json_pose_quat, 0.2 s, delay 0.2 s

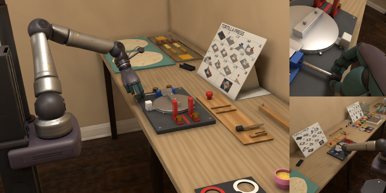R 453 179 47, 26 0 -96, 0 -100 0, 15, tips 13 31 124, 23 61 126, 5 62 125, -10 43 56, -22 42 51. Base. Camera 122 -1322 682, 21 90 -39, 96 -25 -7
{"arm": {"position": [0.453, 0.179, 0.047], "rotation": [0.002, -0.991, 0.002, -0.134], "gripper": 0.015, "thumb": [0.013, 0.031, 0.124], "index": [0.023, 0.061, 0.126], "middle": [0.005, 0.062, 0.125], "ring": [-0.010, 0.043, 0.056], "little": [-0.022, 0.042, 0.051]}, "base": [0.000, 0.000, 0.000]}

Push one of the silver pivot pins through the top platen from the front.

{"arm": {"position": [0.468, 0.180, 0.048], "rotation": [0.003, -0.991, 0.000, -0.136], "gripper": 0.001, "thumb": [0.019, 0.063, 0.110], "index": [0.021, 0.043, 0.119], "middle": [0.005, 0.047, 0.119], "ring": [-0.010, 0.043, 0.055]}}
